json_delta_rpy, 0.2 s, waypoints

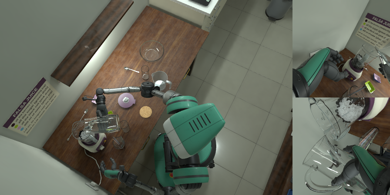R 554 -147 370, -23 85 48, 14 51 -85, 96, tips 14 -14 122, 21 102 123, 3 104 124, -12 107 121, -28 106 101. L 528 78 303, 29 -79 -54, -94 -34 0, 38, tips 15 -20 124, 21 -73 126, 4 -74 126, -13 -74 122, -28 -76 110. Base. Camera 237 266 1794, 1 -37 -93, -100 6 -4

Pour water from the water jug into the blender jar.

{"right": {"position": {"x": 0.2, "y": 0.8, "z": 6.7}, "rotation": {"roll": 0.0, "pitch": 2.3, "yaw": 0.0}, "grip": 0.90, "thumb": {"thumb_x": 4.8, "thumb_y": 70.0, "thumb_z": -8.0}, "index": {"index_x": -0.9, "index_y": -51.0, "index_z": -5.8}, "middle": {"middle_x": 1.9, "middle_y": -38.9, "middle_z": -4.0}, "ring": {"ring_x": -0.2, "ring_y": -10.7, "ring_z": 2.3}, "little": {"little_x": 0.2, "little_y": -2.0, "little_z": 1.2}}, "left": {"position": {"x": -1.3, "y": 0.3, "z": 0.7}, "rotation": {"roll": 0.0, "pitch": -0.1, "yaw": 0.0}, "thumb": {"thumb_x": 0.0, "thumb_y": 0.4, "thumb_z": -0.1}, "ring": {"ring_x": 0.0, "ring_y": 0.4, "ring_z": 0.0}, "little": {"little_x": 0.0, "little_y": -0.2, "little_z": 0.0}}}
